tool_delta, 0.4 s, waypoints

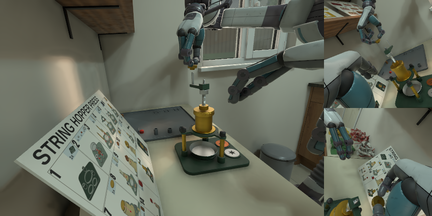R 95 20 491, -1 100 1, -55 1 -84, 10, tips 24 37 134, 26 78 136, 9 56 78. L 198 109 251, -27 90 35, 54 45 -71, 119, tips 21 14 152, 30 -130 154, 6 -130 154. Base. Camera 344, -2 30 95, 100 7 0

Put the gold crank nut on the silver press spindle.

R540501521500501501490t502512495i501489495m500500500 L500500500t500500500i500500500m500500500 B500500500
